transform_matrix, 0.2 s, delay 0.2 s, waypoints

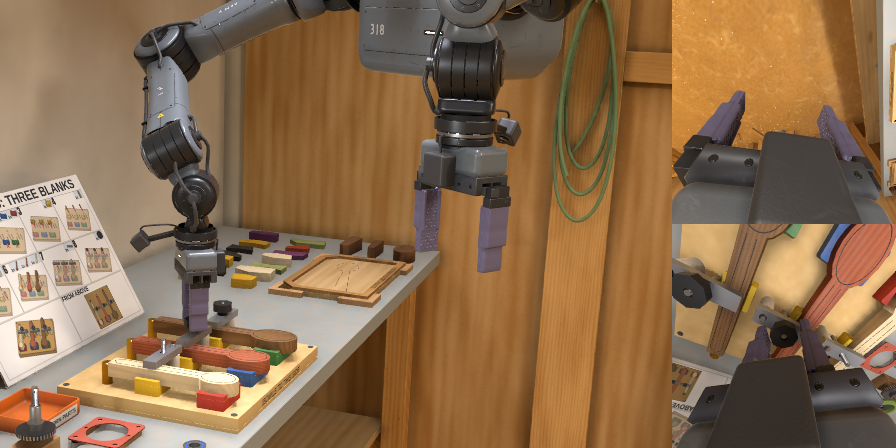R 354 -183 957, 0 0 -100, 26 97 0, 40. L 317 378 1194, 0 0 -100, 0 -100 0, 94. Base. Camera 1069 1159 1456, -58 -78 -22, -81 59 4
right matrix: -0.965 0.260 0.001 0.354 0.260 0.965 -0.002 -0.183 -0.002 -0.002 -1.000 0.957; gripper: 0.040
left matrix: 1.000 0.001 0.000 0.317 0.001 -1.000 0.000 0.378 0.000 0.000 -1.000 1.194; gripper: 0.094
base: 0.000 0.000 0.000

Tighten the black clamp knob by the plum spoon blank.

right matrix: -0.833 -0.553 0.002 0.353 -0.553 0.833 -0.001 -0.183 -0.002 -0.002 -1.000 0.957
